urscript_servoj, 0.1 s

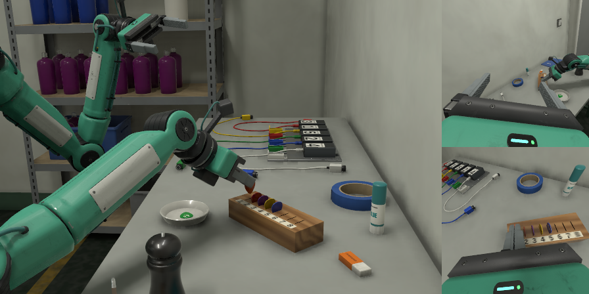R joints 56 14 -56 89 -141 59 18, 727 69 81, 59 53 -61, 67 -75 0, 0. L joints 24 33 30 132 -107 80 -32, 520 364 344, 86 -51 -9, -49 -75 -44, 110. Torso joints 549. Camera 781 -824 413, -11 95 -28, 99 11 -3
servoj([0.9749, 0.2505, -0.9836, 1.5539, -2.4652, 1.0284, 0.3178]) # right
rq_move(254) # right
servoj([0.4244, 0.5685, 0.5183, 2.3048, -1.8623, 1.3956, -0.5534]) # left
rq_move(0) # left
set_torso([0.549])

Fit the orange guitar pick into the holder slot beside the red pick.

servoj([0.9716, 0.2500, -0.9850, 1.5496, -2.4668, 1.0231, 0.3151]) # right
rq_move(255) # right
